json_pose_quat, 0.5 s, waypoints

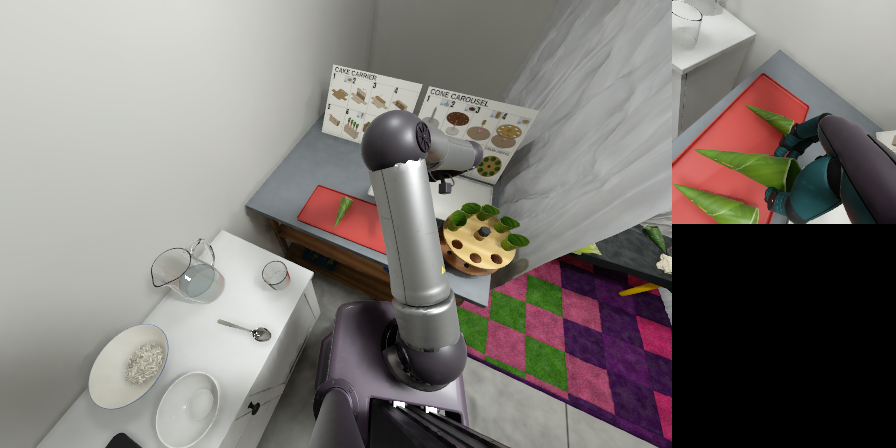R 502 22 161, -8 6 -99, 22 97 4, 34, tips 15 22 124, 23 70 125, 6 72 125, -10 43 56, -22 41 51. Base. Head 8 58. Camera 11 164 760, 52 7 -85, 14 -99 0
{"arm": {"position": [0.502, 0.022, 0.161], "rotation": [0.045, -0.112, -0.992, -0.026], "gripper": 0.034, "thumb": [0.015, 0.022, 0.124], "index": [0.023, 0.070, 0.125], "middle": [0.006, 0.072, 0.125], "ring": [-0.010, 0.043, 0.056], "little": [-0.022, 0.041, 0.051]}, "base": [0.000, 0.000, 0.000], "head": [0.141, 1.012]}

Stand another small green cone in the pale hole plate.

{"arm": {"position": [0.422, -0.118, 0.247], "rotation": [-0.277, -0.050, -0.960, -0.004], "gripper": 0.019, "thumb": [0.015, 0.032, 0.122], "index": [0.023, 0.066, 0.124], "middle": [0.006, 0.067, 0.124], "ring": [-0.011, 0.043, 0.056], "little": [-0.021, 0.041, 0.051]}}
